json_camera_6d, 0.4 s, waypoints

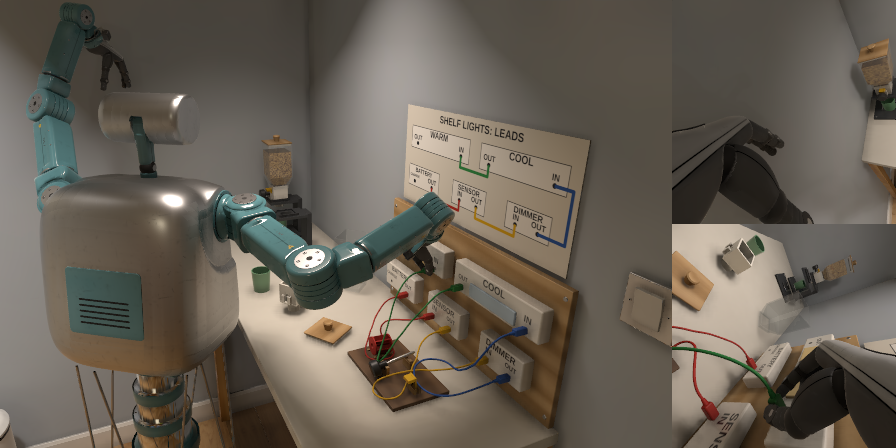R 216 106 1189, 39 78 49, -43 -31 85, 4, tips 18 34 123, 16 63 125, 6 43 71. L -687 -433 1548, 0 94 34, -21 33 -92, 96, tips 15 12 123, 21 -106 124, 4 -106 125. Base. Camera 706, 0 -94 -34
{"right": {"position": [0.216, 0.106, 1.189], "rotation": [-0.814, 0.541, -0.210, -0.427, -0.314, 0.848], "gripper": 0.004, "thumb": [0.018, 0.034, 0.123], "index": [0.016, 0.063, 0.125], "middle": [0.006, 0.043, 0.071]}, "left": {"position": [-0.687, -0.433, 1.548], "rotation": [0.978, 0.071, -0.198, -0.211, 0.331, -0.920], "gripper": 0.096, "thumb": [0.015, 0.012, 0.123], "index": [0.021, -0.106, 0.124], "middle": [0.004, -0.106, 0.125]}, "base": [0.000, 0.000, 0.000]}

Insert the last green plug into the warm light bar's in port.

{"right": {"position": [0.202, 0.109, 1.184], "rotation": [-0.829, 0.524, -0.195, -0.403, -0.318, 0.858], "gripper": 0.001, "thumb": [0.015, 0.030, 0.125], "index": [0.015, 0.063, 0.126], "middle": [0.006, 0.043, 0.075]}, "left": {"position": [-0.688, -0.433, 1.548], "rotation": [0.977, 0.074, -0.198, -0.211, 0.332, -0.919], "gripper": 0.096, "thumb": [0.015, 0.012, 0.123], "index": [0.021, -0.106, 0.124], "middle": [0.004, -0.106, 0.125]}, "base": [0.000, 0.000, 0.000]}
